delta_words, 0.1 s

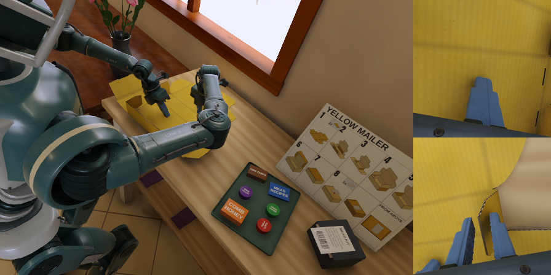R 114 710 818, 5 98 16, 76 7 -65, 21. L -29 756 832, 50 86 -13, 57 -44 -69, 0. Base. Camera 773, 13 71 69, 98 -18 0

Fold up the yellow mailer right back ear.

R right 22 down 3 near 7 tipaway 1 tipright 5 close 4 L left 1 down 16 near 2 tipleft 1 B500500500
